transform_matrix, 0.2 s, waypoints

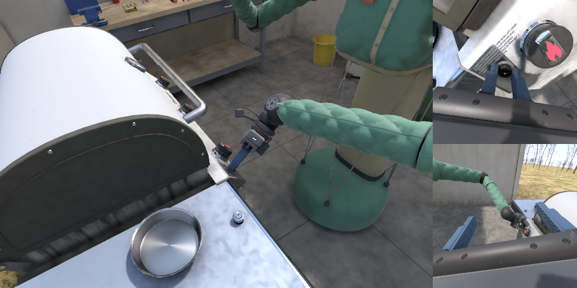R 495 -252 1247, 27 96 -7, 92 -23 32, 110. L 789 99 885, 77 0 -64, -54 -54 -65, 25. Camera 1035 540 1456, -30 -66 -69, -87 49 -9
right matrix: -0.296 0.917 0.266 0.495 0.150 -0.230 0.961 -0.252 0.943 0.325 -0.070 1.247; gripper: 0.110
left matrix: 0.344 -0.541 0.768 0.789 -0.843 -0.537 0.000 0.099 0.413 -0.647 -0.641 0.885; gripper: 0.025

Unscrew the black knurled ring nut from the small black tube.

right matrix: -0.296 0.917 0.266 0.495 0.151 -0.230 0.961 -0.252 0.943 0.325 -0.070 1.247
left matrix: 0.568 -0.300 0.767 0.788 -0.470 -0.883 0.002 0.100 0.676 -0.361 -0.642 0.884; gripper: 0.000
